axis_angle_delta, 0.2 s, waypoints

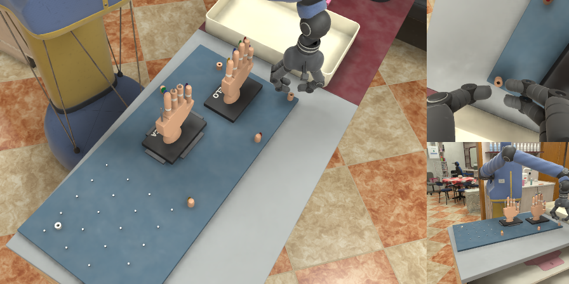R 770 340 59, 1 0 -100, -74 -67 0, 21, tips 0 -22 158, 15 21 160, -15 21 160. Camera 1225 -416 1101, -37 36 -85, 63 78 6

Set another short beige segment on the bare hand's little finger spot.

position: 0.2 -0.2 -1.2; thumb: 0.0 0.0 0.0; index: 0.0 0.0 -0.1; middle: 0.0 0.0 0.0
